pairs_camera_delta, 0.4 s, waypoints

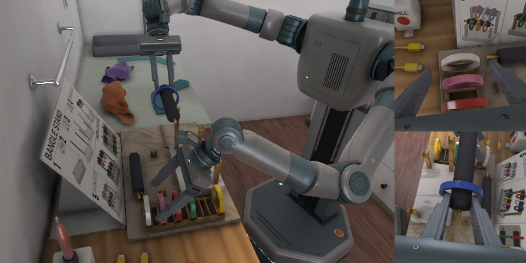R -102 -131 917, 11 99 -4, -97 10 -22, 35. L -103 179 775, -66 65 36, -24 -65 72, 101. Base. Camera 682, 4 -83 -56

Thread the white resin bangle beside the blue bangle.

R: position x=+0 y=+0 z=+0 rotation rx=+0.1 ry=-0.1 rz=-0.4 grip=-34 | L: position x=-1 y=+1 z=+1 rotation rx=-0.1 ry=+0.0 rz=+0.0 | base forward=+0 left=+0 turn_left=+0.0
